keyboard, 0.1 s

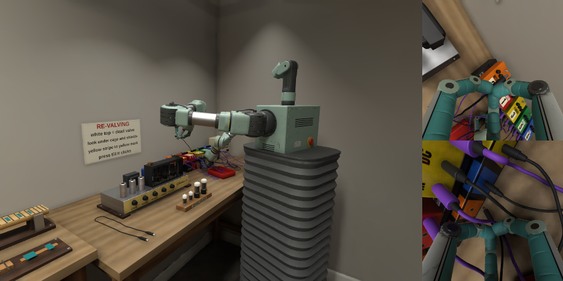R -48 460 1530, -48 82 32, 68 58 -45, 0, tips 0 -3 129, 8 2 132, -7 1 131. L -196 221 1349, -52 78 35, -65 -63 43, 1, tips 0 7 129, 9 -3 133, -8 -2 134. Base. Camera 482, 0 17 98, 100 -1 0

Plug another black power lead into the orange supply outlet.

R> a2 f1 w1 z6 thumb 0 -1 1 index 1 0 2 middle -1 1 2 L> x1
